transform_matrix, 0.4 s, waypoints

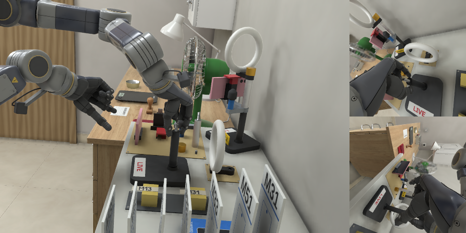R 449 61 149, 74 19 -64, -25 97 0, 72, tips 15 -12 123, 15 106 124, 6 44 74, -10 40 66, -21 39 60. L 614 102 125, -1 1 -100, -56 -83 0, 13, tips 12 -27 124, 19 -66 126, 7 -45 69, -10 -42 62, -21 -41 56. Camera 733 -659 453, -15 92 -35, 98 20 9
right matrix: -0.623 -0.254 0.740 0.449 -0.165 0.967 0.193 0.061 -0.765 -0.002 -0.644 0.149; gripper: 0.072; thumb: 0.015 -0.012 0.123; index: 0.015 0.106 0.124; middle: 0.006 0.044 0.074; ring: -0.010 0.040 0.066; little: -0.021 0.039 0.060
left matrix: 0.831 -0.556 -0.012 0.614 -0.556 -0.831 0.010 0.102 -0.015 -0.001 -1.000 0.125; gripper: 0.013; thumb: 0.012 -0.027 0.124; index: 0.019 -0.066 0.126; middle: 0.007 -0.045 0.069; ring: -0.010 -0.042 0.062; little: -0.021 -0.041 0.056

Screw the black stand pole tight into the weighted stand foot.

right matrix: -0.623 -0.254 0.740 0.450 -0.166 0.967 0.193 0.061 -0.765 -0.003 -0.644 0.149; gripper: 0.071; index: 0.016 0.106 0.124; middle: 0.006 0.044 0.075
left matrix: 0.831 -0.556 -0.012 0.614 -0.556 -0.831 0.010 0.101 -0.015 -0.001 -1.000 0.125; gripper: 0.000; thumb: 0.016 -0.046 0.119; index: 0.018 -0.046 0.120; ring: -0.010 -0.042 0.061
